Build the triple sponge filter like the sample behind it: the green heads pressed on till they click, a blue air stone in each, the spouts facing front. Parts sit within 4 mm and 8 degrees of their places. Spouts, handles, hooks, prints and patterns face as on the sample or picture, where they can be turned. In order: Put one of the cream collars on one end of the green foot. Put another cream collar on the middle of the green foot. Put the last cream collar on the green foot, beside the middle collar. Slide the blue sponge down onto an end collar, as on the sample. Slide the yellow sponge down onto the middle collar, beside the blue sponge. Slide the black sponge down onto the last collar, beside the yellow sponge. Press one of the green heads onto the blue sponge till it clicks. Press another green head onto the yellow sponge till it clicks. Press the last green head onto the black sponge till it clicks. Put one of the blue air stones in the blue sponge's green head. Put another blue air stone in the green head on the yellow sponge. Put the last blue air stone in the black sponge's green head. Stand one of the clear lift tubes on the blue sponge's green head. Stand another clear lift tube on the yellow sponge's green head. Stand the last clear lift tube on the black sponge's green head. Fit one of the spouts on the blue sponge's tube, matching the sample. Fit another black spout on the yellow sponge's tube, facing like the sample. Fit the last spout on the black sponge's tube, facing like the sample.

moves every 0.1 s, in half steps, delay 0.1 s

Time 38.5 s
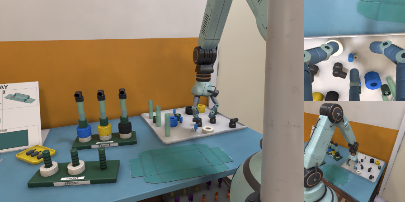C517 R552579443499600499402500521058t500463647i532518647m468518647e561445398

R542554541502496499500
R523548524502496499500
R508536510
R501518502
hold
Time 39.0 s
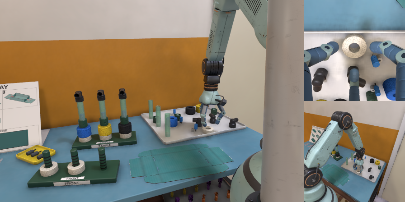C517 R560591451499600499402499518058t500463647i532518647m468518647e563454407

hold
hold
R498510501
R498520501
R499528503
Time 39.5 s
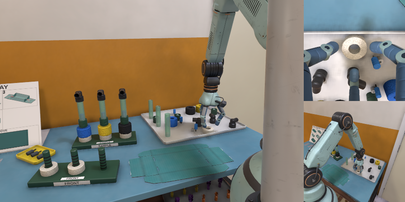C517 R560593451500600499402500518058t500463647i532518647m468518647e563455408

R501530502
R500528500
R500520500
R500510500
hold
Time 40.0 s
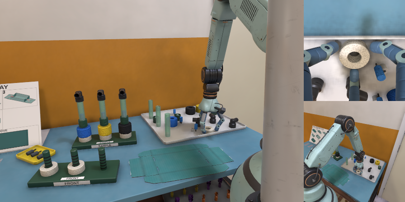C517 R560599451500600499402500518058t500463647i532518647m468518647e563459412

hold
Rt500505500i495497500m504498500
hold
Rt500505500m504498500
Rt500505500i495497500m504498500
Rt500501500i500500499m504497500
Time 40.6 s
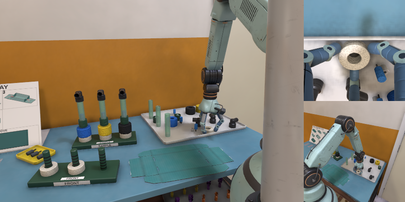C517 R560599451499600500402500518050t500467647i528516647m472516647e563459412

Rt500502499i498499499m501499499
Rt500506498i493495498m507496498
Rt500511497i487492496m511494496
Rt500512496i485491494m514492494
hold
